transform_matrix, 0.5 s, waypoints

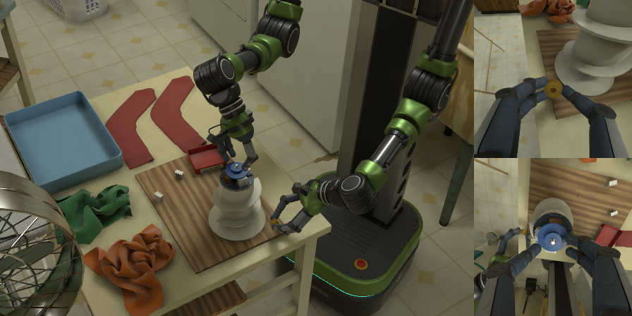R 625 -63 235, -1 -1 -100, -12 -99 1, 37, tips 0 -27 146, 12 27 147, -12 27 147. L 607 56 65, 59 -48 -64, -63 -77 0, 18, tips 0 20 145, 12 -16 147, -12 -13 146. Base. Camera 1493 619 1309, -56 -44 -70, -62 79 0
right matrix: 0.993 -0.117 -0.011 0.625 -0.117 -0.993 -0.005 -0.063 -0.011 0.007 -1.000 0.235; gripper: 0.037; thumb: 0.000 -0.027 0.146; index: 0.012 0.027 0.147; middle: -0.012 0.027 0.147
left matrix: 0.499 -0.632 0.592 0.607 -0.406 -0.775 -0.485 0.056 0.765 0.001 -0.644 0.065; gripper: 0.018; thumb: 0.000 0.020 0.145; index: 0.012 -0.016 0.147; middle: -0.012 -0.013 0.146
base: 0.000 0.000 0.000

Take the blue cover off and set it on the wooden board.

right matrix: 0.993 -0.117 0.001 0.627 -0.117 -0.993 0.005 -0.062 0.001 -0.005 -1.000 0.218; gripper: 0.024; thumb: 0.000 -0.021 0.146; index: 0.012 0.021 0.147; middle: -0.012 0.021 0.147
left matrix: 0.500 -0.632 0.592 0.607 -0.407 -0.775 -0.483 0.056 0.764 0.001 -0.645 0.065; gripper: 0.002; thumb: 0.000 0.014 0.143; index: 0.012 -0.009 0.145; middle: -0.012 -0.009 0.145
